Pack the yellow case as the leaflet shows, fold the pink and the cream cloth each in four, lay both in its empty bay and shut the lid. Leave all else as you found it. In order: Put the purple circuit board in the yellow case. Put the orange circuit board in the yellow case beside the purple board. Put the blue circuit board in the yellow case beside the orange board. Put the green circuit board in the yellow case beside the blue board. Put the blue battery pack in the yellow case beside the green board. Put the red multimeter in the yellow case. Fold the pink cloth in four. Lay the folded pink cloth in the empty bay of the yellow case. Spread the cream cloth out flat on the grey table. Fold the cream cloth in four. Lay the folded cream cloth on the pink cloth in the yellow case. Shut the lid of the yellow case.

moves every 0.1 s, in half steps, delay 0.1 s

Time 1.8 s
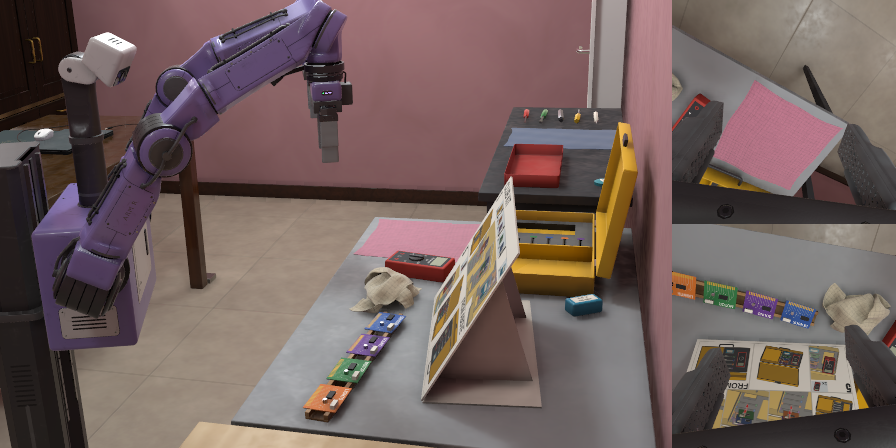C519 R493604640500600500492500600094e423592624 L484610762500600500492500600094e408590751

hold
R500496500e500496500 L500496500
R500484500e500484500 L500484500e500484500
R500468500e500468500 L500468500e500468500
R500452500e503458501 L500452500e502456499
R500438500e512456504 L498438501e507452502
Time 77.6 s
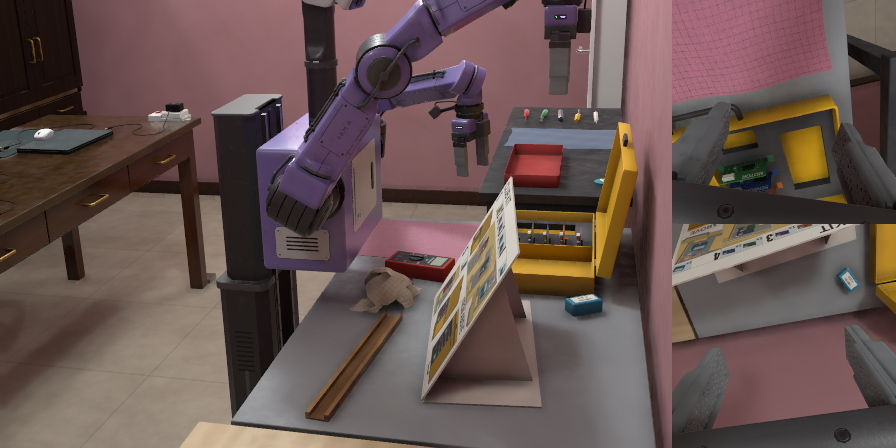C519 R589574618500600500526500597094e518563626 L576652775507600501563495578083e510619827

L528520404499514503500
L534522383499516504500
L536524376499518503500
L537524373499518503500
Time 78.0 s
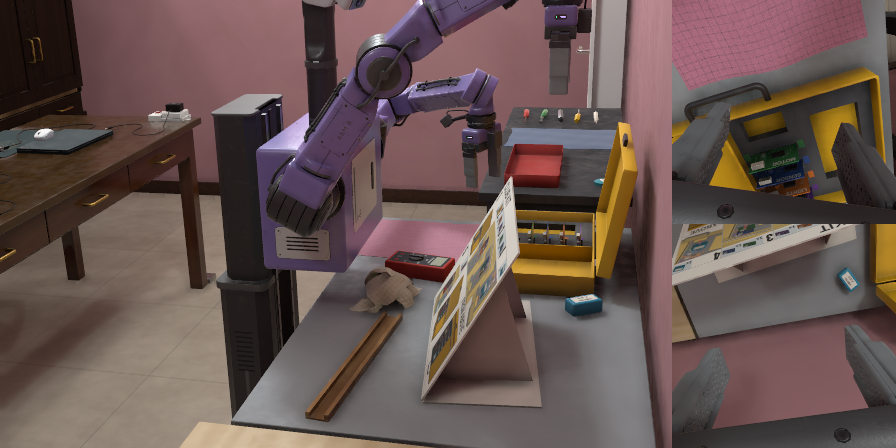C519 R589574617500600500526500597094e518563626 L581655759505600501569496572083e527620825

L537526373499518503500
L535526374499518503500
L535526374499518503500e619530410
L536524371499518503500e610530401
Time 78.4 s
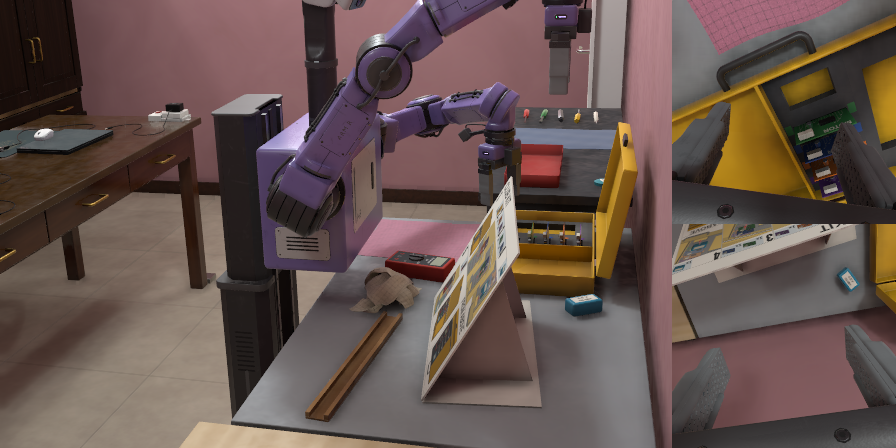C519 R589574617500600500526500597094e518563626 L587660737503600501576498564083e552625814

L536524371499518503500e599530394
L537524373499518503500e586526388
L535524374500520500500e573524386
L534522376500522500500e562522384
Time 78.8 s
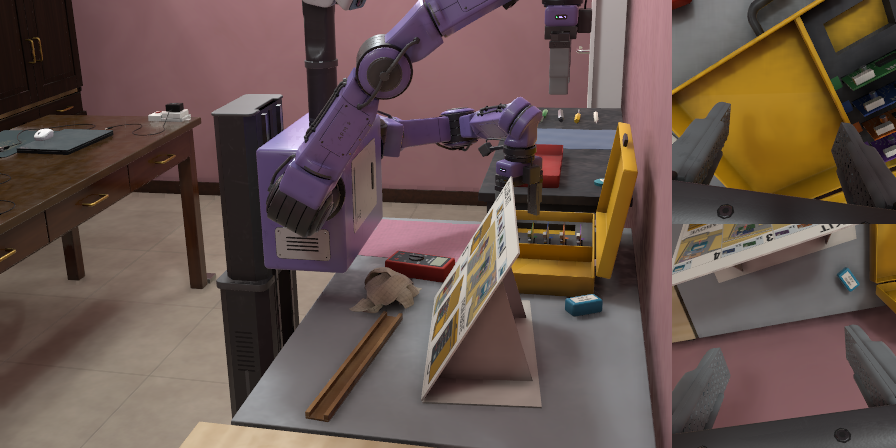C519 R589574617500600500526500597094e518563626 L593664715500600500583500556083e570630796

L530518378498524501500e550520386
L526514379498524501500e540518383
L522512378498526501500e531516381
L520510379499528498500e522518378
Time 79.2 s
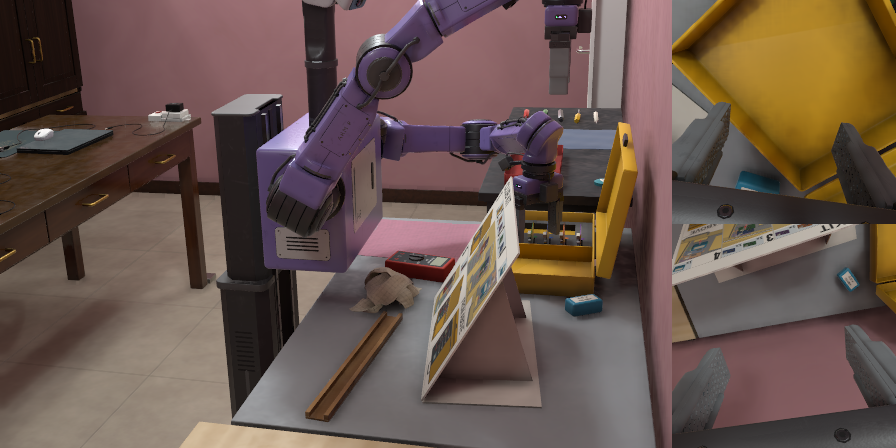C519 R589574617500600500526500597094e518563626 L598667694499600501590500544083e580633775

L521508381499530498500
L520508385499528498500
L524508390497526499500e496510389
L530512403497522499500e490512396
